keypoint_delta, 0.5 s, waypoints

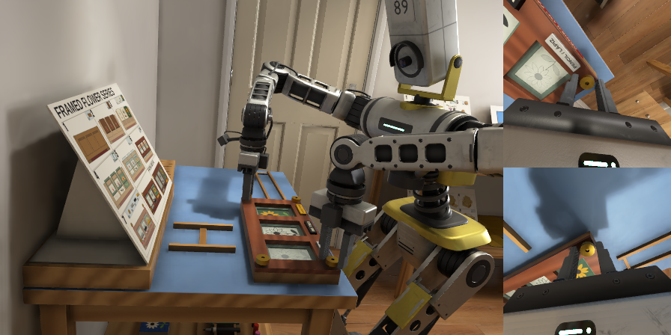R 25 351 938, 0 100 0, 18 0 98, 32. L 193 351 633, 0 100 0, 71 0 -71, 32. Base. Camera 403, 3 28 96, 99 -10 0

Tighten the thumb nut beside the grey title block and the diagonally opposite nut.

R500501500553499525446499476 L500500499511500560490500444 B500500500
